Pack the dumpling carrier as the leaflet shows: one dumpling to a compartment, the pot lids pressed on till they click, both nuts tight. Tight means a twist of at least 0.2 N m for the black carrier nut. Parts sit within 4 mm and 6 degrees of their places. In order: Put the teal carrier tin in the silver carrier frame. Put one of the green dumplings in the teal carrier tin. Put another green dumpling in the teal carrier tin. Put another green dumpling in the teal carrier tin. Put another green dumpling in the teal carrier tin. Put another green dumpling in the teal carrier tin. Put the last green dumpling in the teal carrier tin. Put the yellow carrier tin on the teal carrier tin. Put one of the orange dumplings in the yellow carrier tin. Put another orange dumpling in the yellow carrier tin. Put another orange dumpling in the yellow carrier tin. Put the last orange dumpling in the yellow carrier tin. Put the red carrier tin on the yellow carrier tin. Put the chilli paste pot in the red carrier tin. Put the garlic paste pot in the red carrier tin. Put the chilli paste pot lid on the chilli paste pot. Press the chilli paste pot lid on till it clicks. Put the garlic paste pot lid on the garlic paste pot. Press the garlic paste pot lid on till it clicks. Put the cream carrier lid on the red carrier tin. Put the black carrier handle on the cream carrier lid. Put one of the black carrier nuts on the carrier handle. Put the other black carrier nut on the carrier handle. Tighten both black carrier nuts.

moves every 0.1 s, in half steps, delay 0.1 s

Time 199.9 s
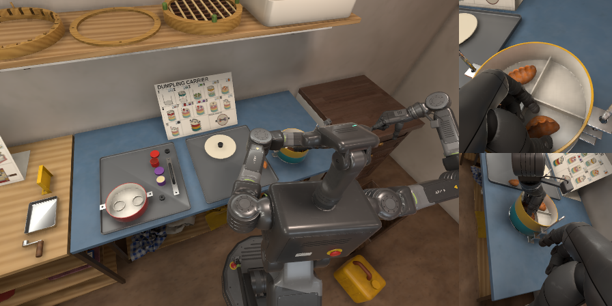C551 R677680424500600500403500525072t515488623i515605624m506544574r490540566l479539560e709662352 L606728446529591531588488453019t514477625i515430626m506457570r490459562l479460557e538676403

Lt499500500
Li499499501
hold
Lt500501499
hold
hold
Li500499500
hold
hold
Lt500502501
Li500499500
hold
Li500499499
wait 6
Li499499501
hold
Li499500501
hold
hold
hold
hold
hold
Li500500499
hold
L498492498t500500499
L498472498
L498448498
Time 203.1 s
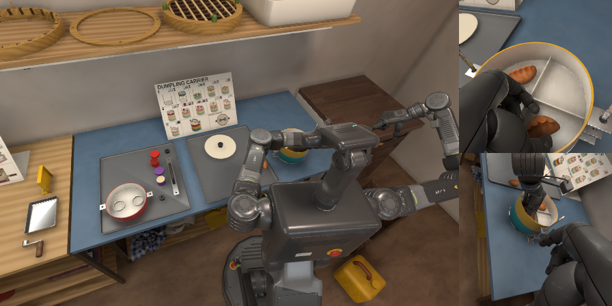C551 R677680424500600500403500525072t515488623i515605624m506544574r490540566l479539560e709662352 L606727445529591531588488453018t515477624i515430625m506457570r490459562l479460557e538676403

L498426498t500501500
L496408498t500500501m500500502r500500502l500500501e504448502
L490384497500502500500l500500502e496408500
L474372494500510502500t500499500m500500502e476384498
L443380486498524504500m500500502r500500502e430372495
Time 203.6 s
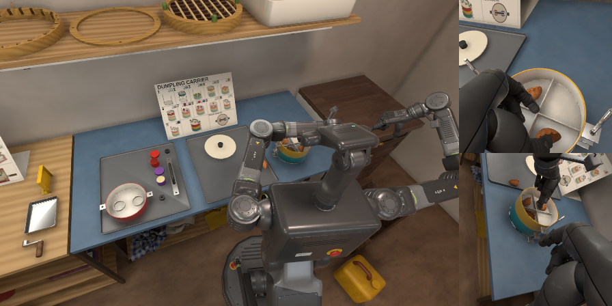C551 R677680424500600500403500525072t515488623i515605624m506544574r490540566l479539560e709663353 L605706445529591530587488452019t515477625i515430625m506457572r490459564l479460558e537665403

Re500496496 L410410475494536506500l500500501e388406496
L380438469493548508500m500499502r500501501e348440493
L366470466493554510500
L362484466495558510500
L362484464495558512500
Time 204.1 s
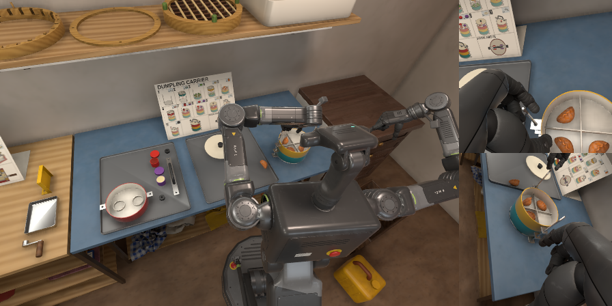C551 R676680424500600500403500525072t515488623i515605624m506544574r490540566l479539560e709663353 L581690439532593516566490425019t515477624i515430625m506456574r490460566l478460559e508645402

L362488462495558512500
L364486462497558512500
L362488462499558512500
L364488462499558512500
L364488462501558512500
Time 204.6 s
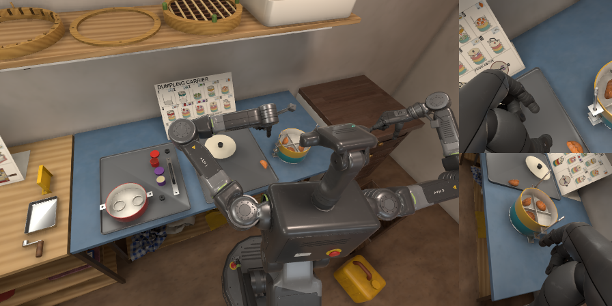C551 R677680424500600500403500525072t515488623i515605624m506544574r490540566l479539560e709663353 L547687429527596500523493403019t515477624i515430625m506456574r490460566l478460559e468650386

L366488462501558512500e397532378
L364488462503560512500e411530371
L364486462503560510500
L362488462505558510500
L362488462507558511500
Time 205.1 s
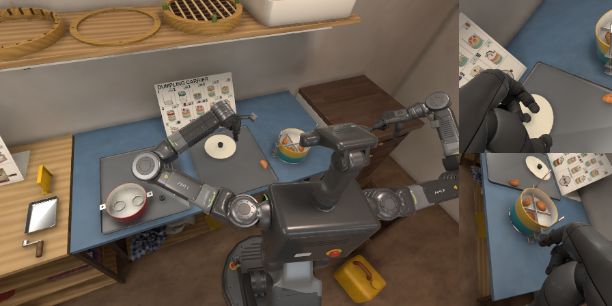C551 R677680424500600500403500525072t515488623i515605624m506544574r490540566l479539560e709663352 L515684419515598491475495403019t515477624i515430625m506456574r490460566l478460559e443659356

L364488462507558509500
L364488462507560509500
L363488460509560509500
L365490460509560509500
L366490462510558507500
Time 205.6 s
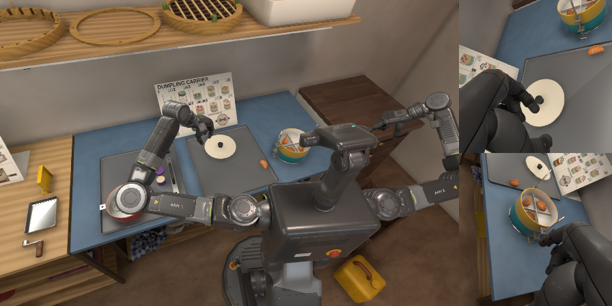C551 R676680424500600500403500525072t515488623i515605624m506544574r490540566l479539560e709663352 L481681410504600494433499426019t515477624i515430625m506456574r490460566l478460559e437665332

L376490465510554505500
L394492470508546505500
L423494478506536502500
L459496489502520502500
hold
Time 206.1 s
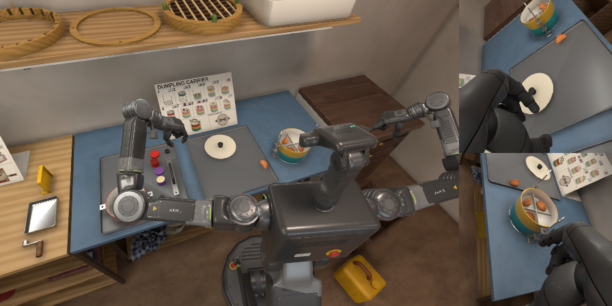C551 R676679424500600500403500525072t515488623i515605624m506544574r490540566l479539560e709663352 L455679402501600501410502456019t515477624i515430625m506456574r490460566l478460559e436665327

hold
hold
hold
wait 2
L502500504
hold
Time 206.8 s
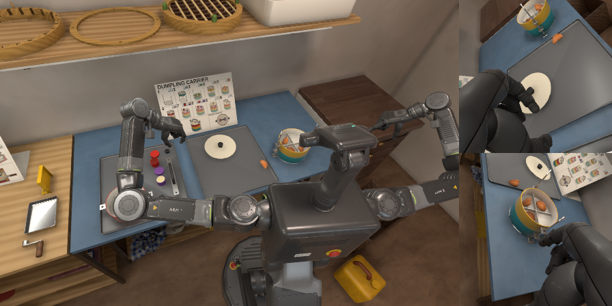C551 R676679424500600500403500525072t515488623i515605624m506544574r490540566l479539560e709663352 L455679402500600500410500457019t515477624i515430625m506456574r490460566l478460559e436665327

L502500502
hold
hold
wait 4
R468510500500518500500t500504501i500490502
R434522499500538500500t500510502i500484502
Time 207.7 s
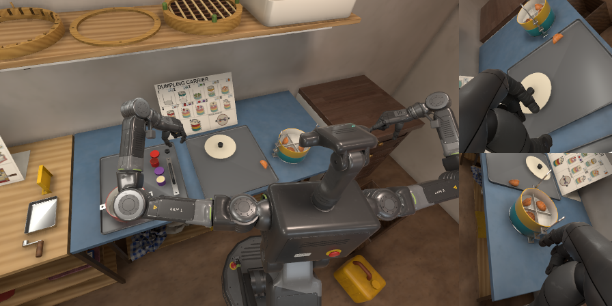C551 R676680424500600500403500525072t515488623i515605624m506544574r490540566l479539560e709663352 L455679402500600500410500457019t515477624i515430625m506456574r490460566l478460559e436665328

R396534496500558500500t500511501i500484501
R376540495500570500500t500513500i500489500
R368542494500574500500t500510500i500489500
R370542496502574500500t500511500i500489500
R376540499502570502500t500512500i500496500
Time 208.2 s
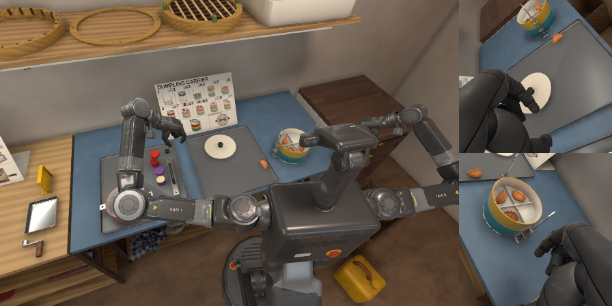C551 R653688423501600499425502566045t515504624i515584626m506544574r490540566l479539560e710665348 L455679402500600500410500457019t515477624i515430625m506456574r490460566l478460559e436665328

R380540499502568502500t500510500i500496500e476466574
R382538497502566502500t500501500i500495500
R382538497502566500500t500510499i501483498m500500498r500500498l500500498
R382540497500568500500t500501500i500499500m500500499r500500499l500499500
R378540497500570502500t500502500m500500501r500500501l500500501
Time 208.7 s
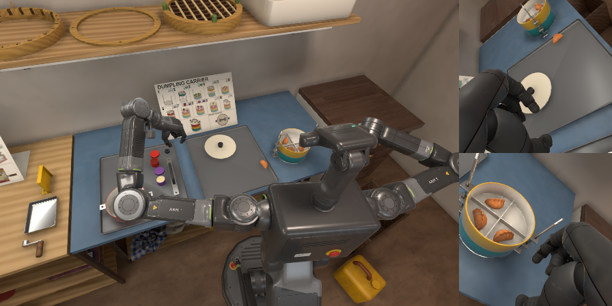C551 R623698422501600499473501596027t515515625i515572625m506544574r490540566l479539559e703657368 L455679402500600500410500457019t515477624i515430625m506456574r490460566l478460559e436665328

R376540497502572502500m500500501r500500501l500500501
R372542497502574500500
R366544496500576500500e280488628
R362546494500578500500e269472585
R360546494500580500500e268460545 Le500498502
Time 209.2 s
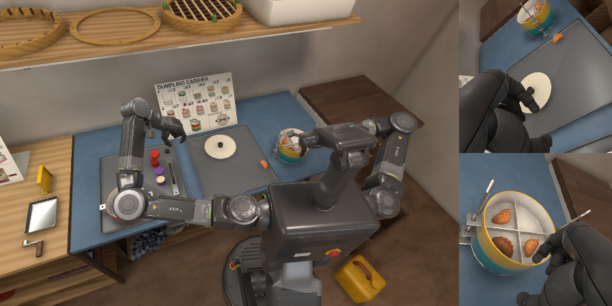C551 R592708421500600499533501595027t515518625i515575626m506544574r490540566l478539560e662649407 L455680403500600500410500457019t515477624i515430625m506456574r490460566l478460559e436665327

R364546494502580500500e280478516
R364542494502578500500e307526502
R394554492500562502500e361584504
R432560495500540502500e419608506
R474550500500518502500e468586506
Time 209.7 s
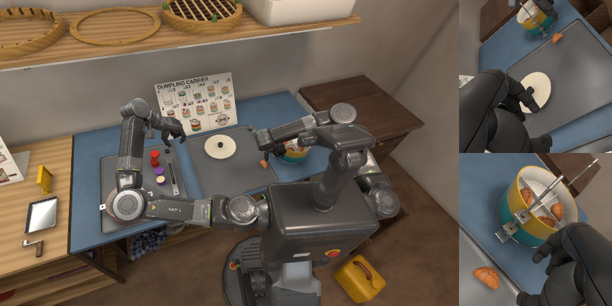C551 R559720420501600499583500556027t515518625i515575626m506544574r490540566l478539560e613651412 L454680402500600500410500457019t515477624i515430625m506456574r490460566l478460559e436665328

R496526500
R502504498502500502500
hold
hold
R500498500
